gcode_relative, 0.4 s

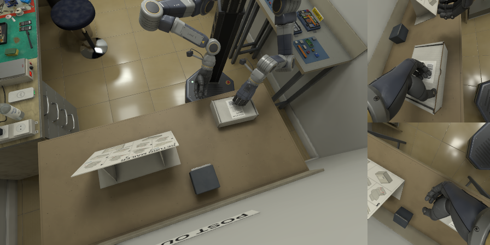R 500 -214 161, 96 -4 -27, -27 -23 -93, 18, tips 15 30 124, 21 64 125, 4 63 125, -13 63 121, -27 66 109. L 464 16 86, -15 8 -99, -78 61 16, 40, tips 15 -19 124, 21 -74 125, 4 -74 125, -13 -75 122, -27 -77 109. Base. Camera 956 -319 983, -35 3 -94, 0 100 3

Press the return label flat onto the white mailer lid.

T1 G91 G1 X0.4 Y-0.2 Z-0.2 A0.0 B0.0 C0.0 S18.5
T2 G91 G1 X0.6 Y-0.3 Z11.7 A0.0 B0.0 C0.0 S40.5
